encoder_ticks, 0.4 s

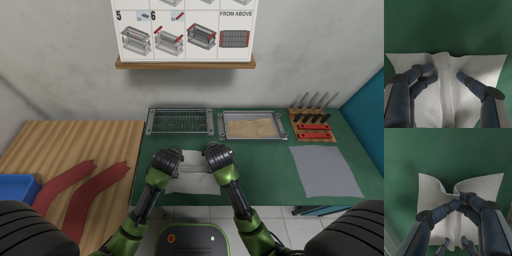R joints -27 -10 127 -17 -81 -156, 412 -86 842, 0 0 -100, -100 0 0, 0, tips 0 13 137, 12 22 145, -12 17 144. L joints -28 -12 124 -12 -75 -162, 404 74 816, -1 0 -100, 99 -16 -1, 38, tips 0 24 142, 12 -35 145, -12 -26 145. Torso joints 578. Base. Head 0 55. Camera 103 0 1573, 57 0 -82, 0 -100 0
1736,1934,3493,1849,1127,278,0,0,13,137,12,22,145,-12,17,144,1733,1912,3461,1915,1198,201,38,0,24,142,12,-35,145,-12,-26,145,578,0,0,2048,2047,2673

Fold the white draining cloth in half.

1736,1934,3494,1849,1127,278,0,0,20,133,12,9,141,-12,11,141,1734,1908,3457,1915,1208,201,0,0,4,137,12,-8,141,-12,-5,140,578,0,0,2048,2047,2673
